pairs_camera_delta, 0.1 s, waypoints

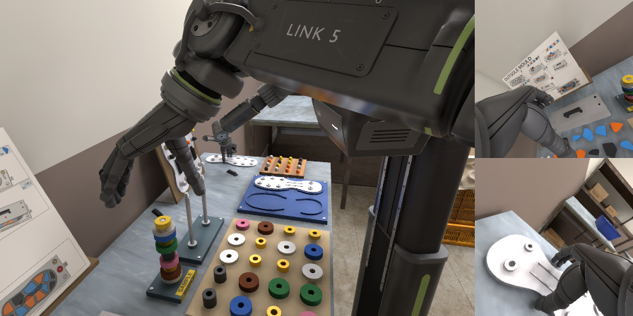R -51 3 1395, 3 92 40, 31 -39 87, 64, tips 13 1 104, 20 78 105, 5 78 105, -8 34 55, -17 33 50. L -98 40 355, 3 92 40, 100 -4 2, 81, tips 13 10 103, 18 -89 104, 3 -90 105, -11 -90 102, -24 -88 86. Base. Camera 572, -3 -92 -40

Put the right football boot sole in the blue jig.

R: position x=+0 y=+4 z=+2 grip=-1 thumb thumb_x=+0 thumb_y=-1 thumb_z=+0 index index_x=+0 index_y=-1 index_z=+0 middle middle_x=+0 middle_y=-1 middle_z=+0 ring ring_x=+0 ring_y=+0 ring_z=+0 little little_x=+0 little_y=+0 little_z=-1 | L: position x=+0 y=+0 z=-1 rotation rx=+0.0 ry=+0.1 rz=-0.1 | base forward=+0 left=+0 turn_left=+0.0
